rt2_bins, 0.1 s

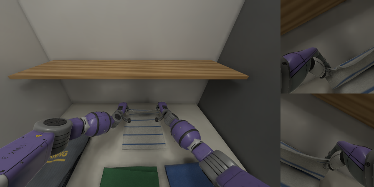R 665 -146 906, 57 14 -81, 82 0 58, 0, tips 16 39 125, 22 51 126, 5 48 126, -13 47 121. L 659 107 907, 57 -16 -81, -82 1 -58, 0, tips 15 -37 125, 21 -52 126, 3 -48 125, -12 -47 122. Base. Head 0 34. Camera 92 0 1453, 83 0 -56, 0 -100 0

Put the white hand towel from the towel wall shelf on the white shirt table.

0 124 128 122 128 127 128 255 128 128 128 128 128 128 128 128 128 128 128 128 124 128 122 128 126 128 255 128 128 128 128 128 128 128 128 128 128 128 128 128 128 128 128 128
